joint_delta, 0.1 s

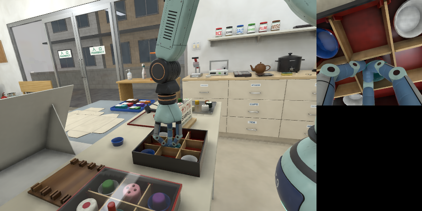R joints 12 30 123 4 21 120, 377 -83 34, -1 0 -100, -71 -70 0, 2, tips 0 -15 145, 5 1 146, -6 1 146. Torso joints 290. Base. Camera 206 392 320, 38 -88 -27, -92 -38 -7

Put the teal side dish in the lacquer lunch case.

R500500501500498499498t500506497i489496494m511496494 B500500500
